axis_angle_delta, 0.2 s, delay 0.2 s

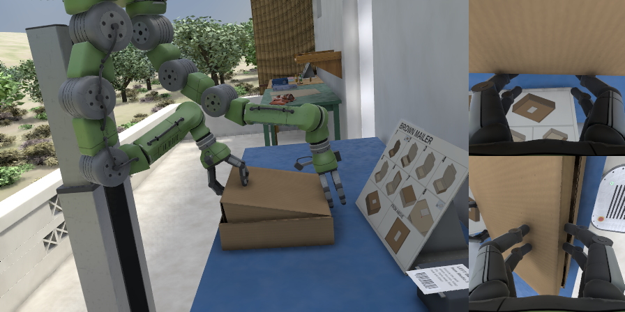R 326 -5 128, 43 0 -90, -90 0 -43, 53, tips 18 -35 146, 18 35 147, -18 35 146, -18 -35 146. L 626 12 68, 21 0 -98, 0 100 0, 88, tips 18 53 147, 18 -52 147, -18 -52 146, -18 52 147. Base. Camera 500 -1163 544, -14 95 -26, 99 11 -12

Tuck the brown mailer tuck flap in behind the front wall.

right position: 0.2 0.0 -0.2; rotation: -0.08 -1.00 0.04 0.3; gripper: 5.8; thumb: 0.0 0.0 0.1; index: 0.0 1.0 0.0; middle: 0.0 1.0 0.0; ring: 0.0 0.1 0.0
left position: -0.1 0.0 -0.1; rotation: -0.03 0.19 -0.98 0.3; gripper: 9.0; thumb: 0.0 0.0 -0.1; index: 0.0 -0.2 0.0; middle: 0.0 0.0 0.0; ring: 0.0 0.0 0.0
base: 0.0 0.0 0.0
